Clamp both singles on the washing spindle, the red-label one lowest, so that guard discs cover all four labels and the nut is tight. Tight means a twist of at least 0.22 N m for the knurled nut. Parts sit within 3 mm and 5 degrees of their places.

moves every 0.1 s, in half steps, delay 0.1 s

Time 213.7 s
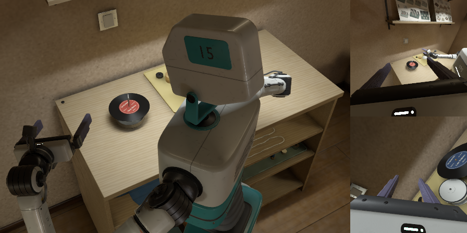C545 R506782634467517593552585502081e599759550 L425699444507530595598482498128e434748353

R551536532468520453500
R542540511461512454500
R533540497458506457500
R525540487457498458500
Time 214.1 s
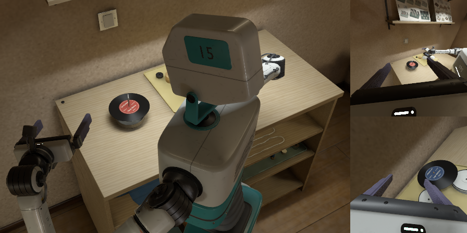C545 R517790641493546589577559476113e593746562 L425699444507530595598482498128e434748353

R516534470456490463500
R508528456454482468500
R500524450453478473500
R496526452457478474500
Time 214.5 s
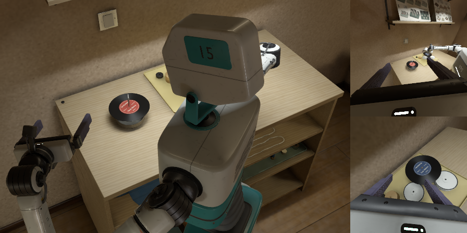C545 R521798636505573569592524468113e589739567 L425699444507530595598482498128e434748353

R496536466465480481500
R499540481474486486500
R504532493484492491500
R503520499
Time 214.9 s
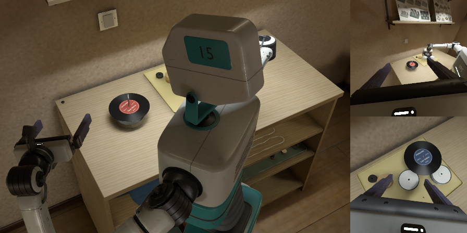C545 R521805628509587548598502478113e584732570 L425699444507530595598482498128e434748353

R501512503497500501500
hold
R498502499
R498500499
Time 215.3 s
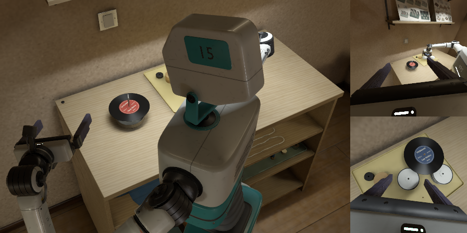C545 R521808628510589545598500480113e583730571 L425699444507530595598482498128e434748353

hold
hold
R501506503
R502514505
R503524506
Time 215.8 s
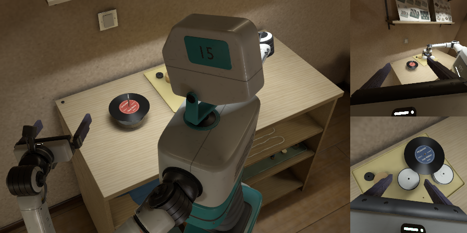C545 R521809628509589545598500480113e582730571 L425699444507530595598482498128e434748353

R504530509
R501530510
R502530508
R502522505
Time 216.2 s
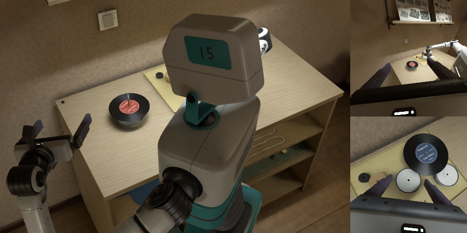C545 R522815630510589545598500480113e580727573 L425699444507530595598482498128e434748353

R501514503
hold
R500502500
R500500500500498500468
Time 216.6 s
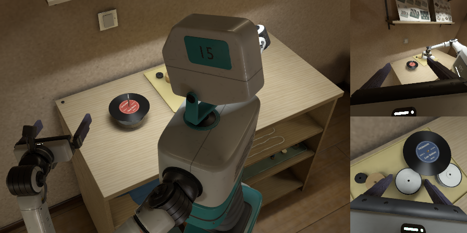C545 R522818631509589545598500479113e577724574 L425699444507530595598482498128e434748353

R500500500
hold
hold
hold
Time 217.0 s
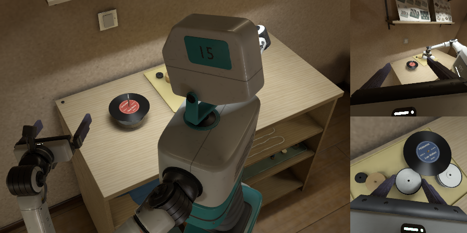C545 R522818631509589545598500480092e578725574 L425699444507530595598482498128e434748353

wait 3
R500498500
R498496499
R493494496
R488492493
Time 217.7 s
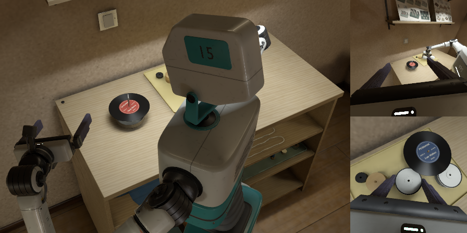C545 R522817631509589545598500480091e578725574 L425699444507530595598482498128e434748353

R482488490
R482484488
R483470489
R484456491500498500500
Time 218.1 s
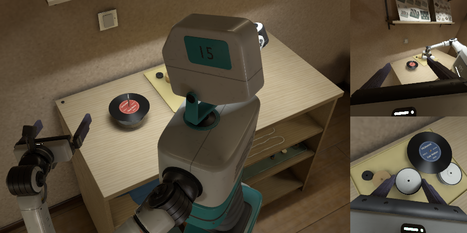C545 R518814629509589545598500480091e575723574 L425699444507530595598482498128e434748353

R478446486500490500500
R469444474500482500500
R455446462500470500500
R443446451500458500500
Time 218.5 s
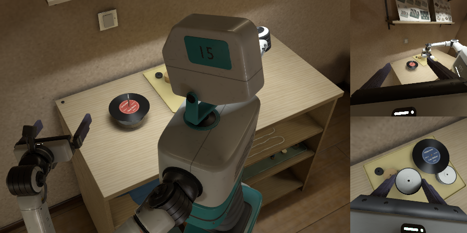C545 R512802624504589546600500491091e579726573 L425699444507530595598482498128e434748353

R436446445500452500500
R436448442500452500500
R434448441500452500500
R432448441500452500500
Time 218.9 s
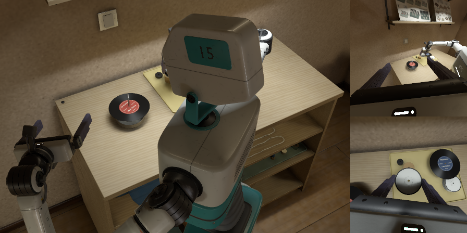C545 R498791612488589545596500527091e581728572 L425699444507530595598482498128e434748353

R433448439499452502500
R433448439499452502500
R433446439500450500500e480464507
R434448437498450499500e474460506
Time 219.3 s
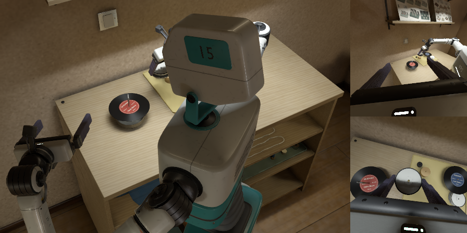C545 R483779598472588538580499560091e577721574 L425699444507530595598482498128e434748353

R435454435498452499500e472456505
R436460438499452502500
R436482438499450502500
R435502440497452501500
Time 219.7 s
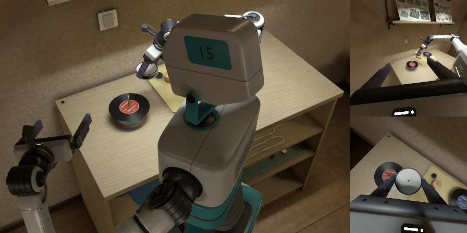C545 R468769584461589524551499586091e570711575 L425699444507530595598482498128e433748353

R435522440498452499500
R438534442499452502500
R449536452499460502500
R463532464499472502500
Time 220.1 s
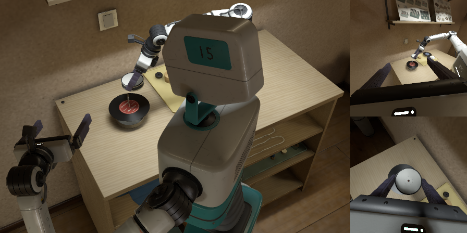C545 R454775570455589508517500599091e559703575 L425699444507530595598482498128e433748353

R477526479499484502500
R490522493499492502500
R498514499
R502508501
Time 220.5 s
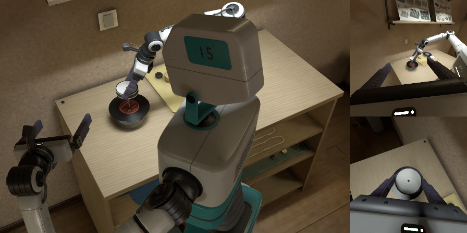C545 R450780566454589502506500600091e553702576 L425699444507530595598482498128e433748353

R500504500
hold
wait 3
R501500503
R501502503
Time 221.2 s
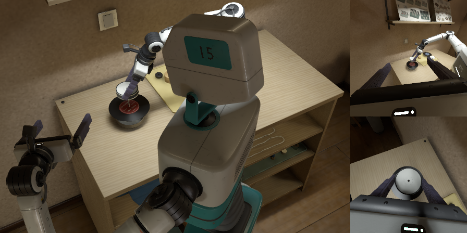C545 R450781566454589502506500600091e553702576 L425699444507530595598482498128e433748353

R501504503
R501510503
R500516500
R500524500
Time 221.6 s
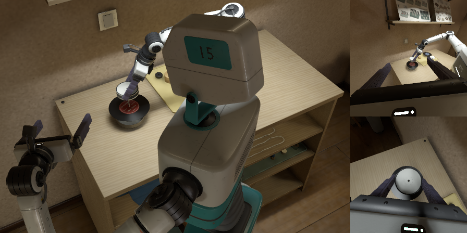C545 R450782567454589502506500600091e553703576 L425699444507530595598482498128e433748353

R500530500
R500536500
R500540500e482500499
R500542500e482496499
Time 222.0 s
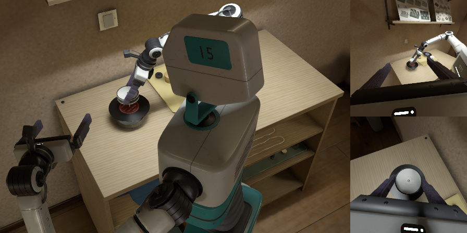C545 R450789567454589502506500600091e551704576 L425699444507530595598482498128e433748353

R500538500e480494498
R502536501e481490497
R502532501
R500520500
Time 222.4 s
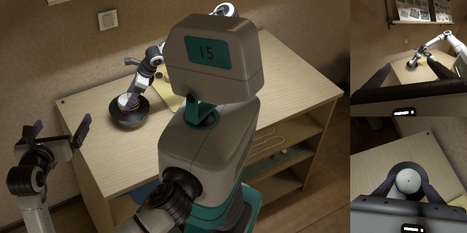C545 R450798567454589502506500600091e546702576 L425699444507530595598482498128e434748353

R500512500
hold
hold
hold
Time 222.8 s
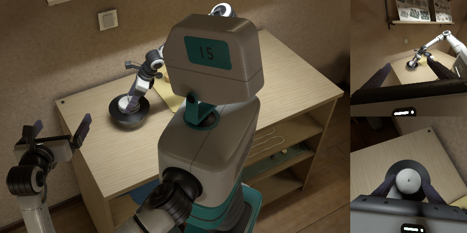C545 R450801567454589502506500600091e545703576 L425699444507530595598482498128e433748353

R500500500500500500515
hold
hold
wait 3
R503494499
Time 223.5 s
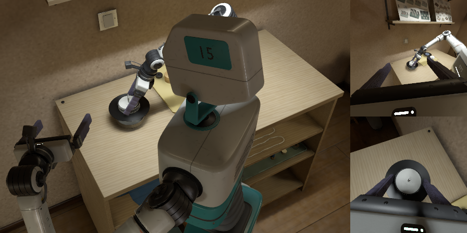C545 R450801567454589502506500600106e545703576 L425699444507530595598482498128e433748353

R504486500
R507474499
R510458499500502500500
R510442503499508506500
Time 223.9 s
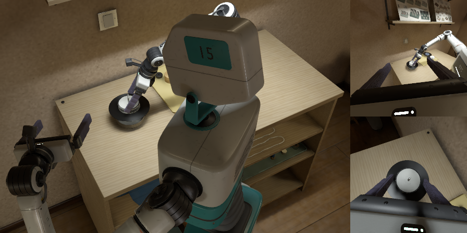C545 R451797567454589503506500600106e547702576 L425699444507530595598482498128e433748353

R509430509497518514500
R510428519493528521479
R511434531492538527500
R513450543492546532500
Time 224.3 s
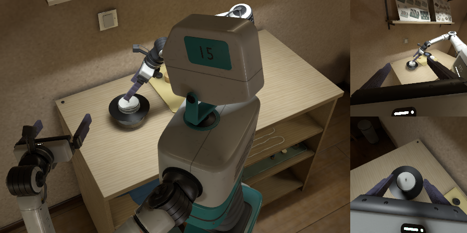C545 R453781570444582508522505597106e561704575 L425699444508530595598482498128e433748353

R515468552490548535500
R520480556490548535500
R520486559490548535500
R522488560490548535500e550594475
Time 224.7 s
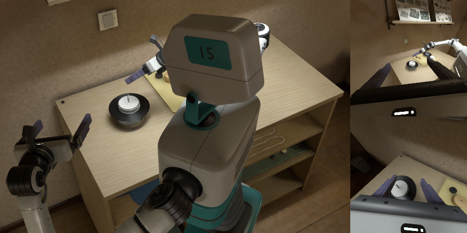C545 R457774582430566526552523582085e578722574 L425699444508530595598482498128e433748353

R526488562490548535500e540580472
R528488561492548536500
R529488559492548536500
R539492558490548535500
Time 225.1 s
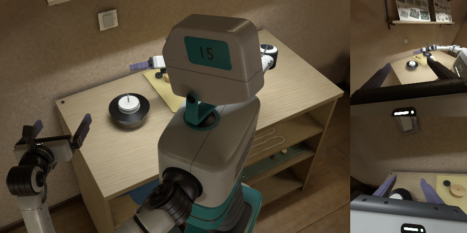C545 R463772595427549548568546557085e587741567 L425699444507530595598482498128e433748353

R557504554491548534500
R577516546491548534500
R594526540490548535500
R607532537492548536500
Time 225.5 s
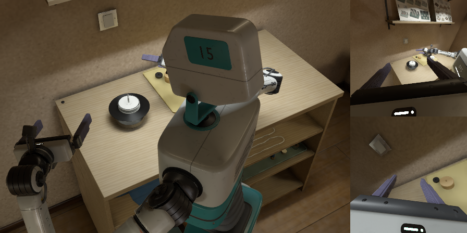C545 R478774606438536569568568526085e592762555 L425699444507530595598482498128e433748353

R612534538493548535500
R612536536491548534500
R613538534490550535500
R616538533490550535500
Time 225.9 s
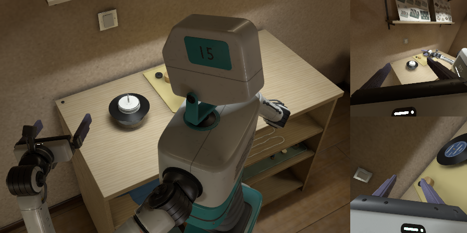C545 R502782614458527586551586498085e597781528 L425699444507530595598482498128e433748353

R614540532491548534500
R613542531491548534500
R606542530491546534500
R588544531491540529500
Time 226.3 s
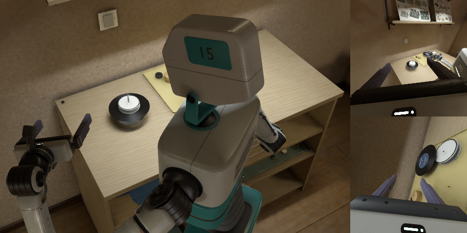C545 R528791621484527595522595477085e590791506 L425699444507530595598482498128e433748353

R560546532492532523500
R533538527496522516500
R513526518498514508500
R503514511
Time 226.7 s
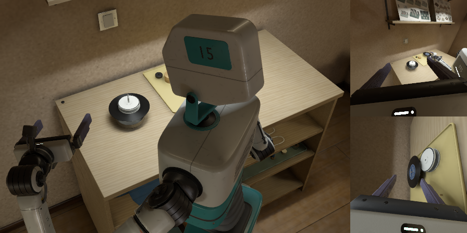C545 R539800627500530595501595470085e580796501 L425699444507530595598482498128e433748353

R502508505
R501502503500502500500
R500500500
hold
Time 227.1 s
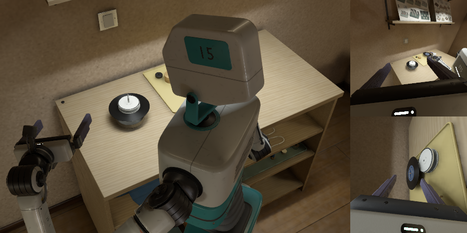C545 R540801628502530595499595470085e577798502 L425699444507530595598482498128e433748353

hold
hold
R499502506
R497506514499498502500
R496510525
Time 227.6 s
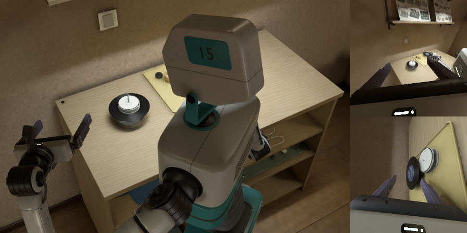C545 R539801629502530595499595470085e576798502 L425699444507530595598482498128e433748353

R496510532
R497510535
R499510531
R501508523
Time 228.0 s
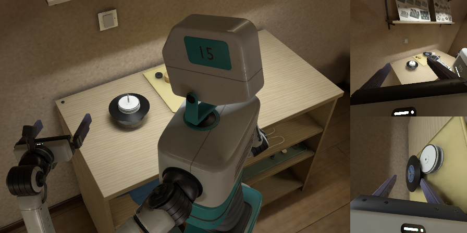C545 R539804636501530595499595470085e575798508 L425699444507530595598482498128e433748353

R501506514
R499502506
R499500502
hold
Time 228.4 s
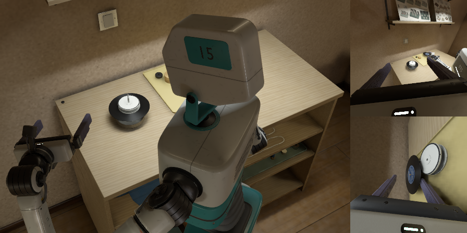C545 R539805639501530595499595470085e575798511 L425699444507530595598482498128e433748353

R500500500498500499460
R500500500498500499460
R500500500500500500460
hold
R500500500500500500460
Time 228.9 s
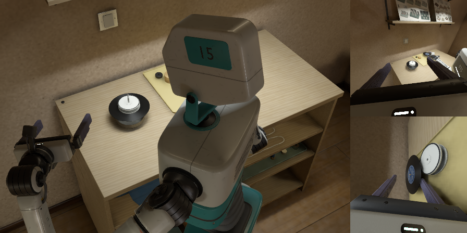C545 R539805639501531595499595469084e575798511 L425699444507530595598482498128e433748353

R500500500500500500460
R500500500500500500460
R500500500500500500460
R500500500500500500469
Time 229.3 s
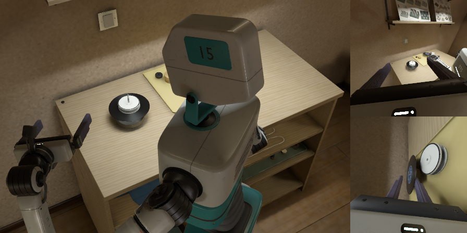C545 R539805639501531595499595469031e575798511 L425699444507530595598482498128e433748353

hold
hold
hold
hold
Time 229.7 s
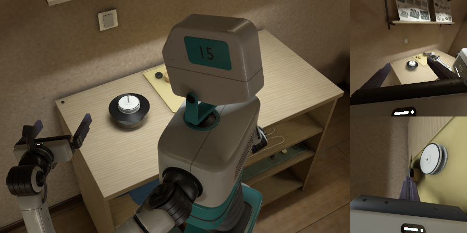C545 R539805639501531595499595469001e575798511 L425699444507530595598482498128e433748353

hold
R500496500
R500488500503500499500
R502474501509500500500
R502460501518500501500
R498446499530498500500
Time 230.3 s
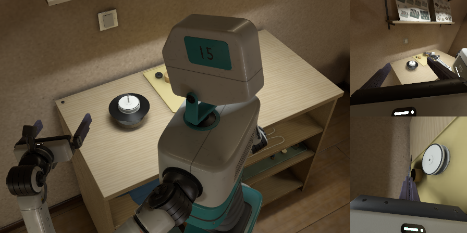C545 R539802639501528596499596472001e575798511 L425699444507530595598482498128e433748353

R491436495537494499500
R477444483531482501500
R463456471522470501500
R454466459513460500500
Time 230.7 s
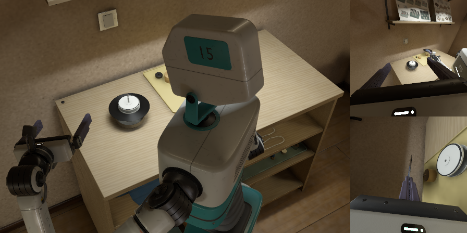C545 R536790638494506600500600494001e572799504 L424699444507530595598482498128e433748353

R445472450504452500500
R439476444500450500500
R439478444499450502500
R439478444500448500500
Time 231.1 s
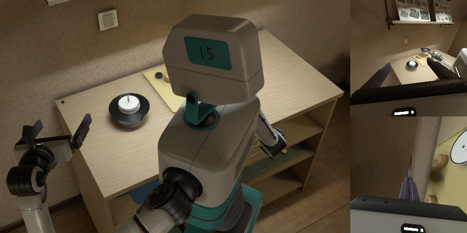C545 R525783627462500592500600500001e593789503 L425699444507530595598482498128e433748353

R440478443500448500500
R442476439500448500500
R445476438500450500500
R445478438500450500500
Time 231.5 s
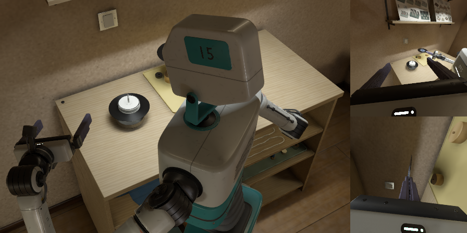C545 R512778614429500570500600500001e609773510 L425699444507530595598482498128e433748353

R446478439502450501500
R447478437502450501500
R448478436500448500500
R447484437500448500500
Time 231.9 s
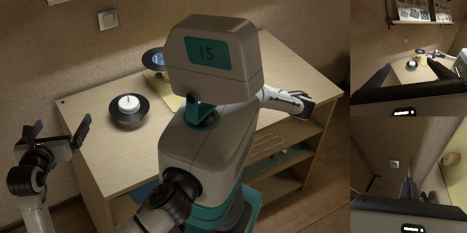C545 R500773600408500538500600500001e615761522 L425699444507530595598482498128e433748353

R441494441500450500500e472492569
R432508445500450500500
R424520447500450500500
R421528448500450500500
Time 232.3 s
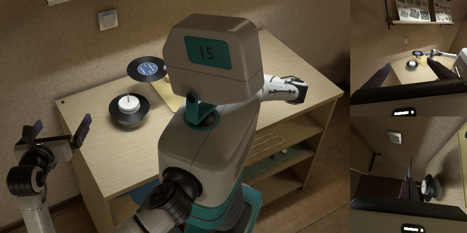C545 R486772586400500499500600500001e609757538 L425699444507530595598482498128e434748353

R424532452500452500500
R437530461502460501500
R452528472503468499500
R471526482501480498500
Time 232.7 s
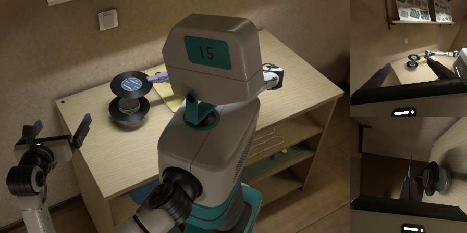C545 R470778576407499464499600500001e591758558 L425699444507530595598482498128e434748353

R487522491
R496516495
R498508499500500500500
R499504502
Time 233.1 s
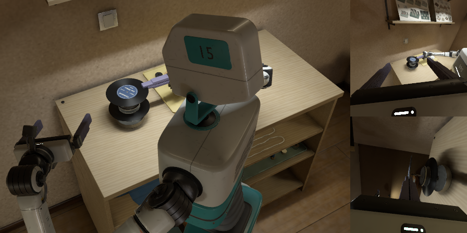C545 R466783573411500455500600500001e584760561 L425699444507530595598482498128e434748353

hold
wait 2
R500500500
R502502501
R501504503
